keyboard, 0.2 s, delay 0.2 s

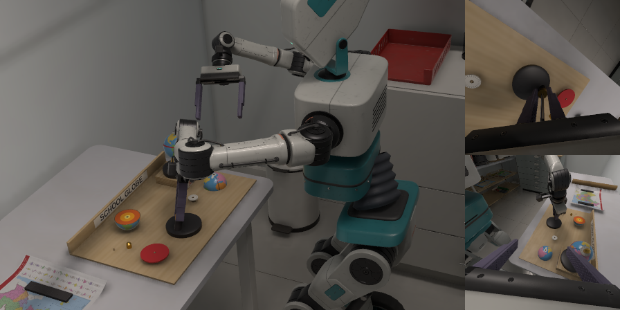R -129 1043 1965, -10 65 -75, -98 7 19, 128. L -256 1204 1651, -18 92 -35, 21 -32 -93, 23. Base. Camera 2018, -4 52 85, 100 8 0

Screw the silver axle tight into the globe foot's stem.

L> k5 e24 l9 x23
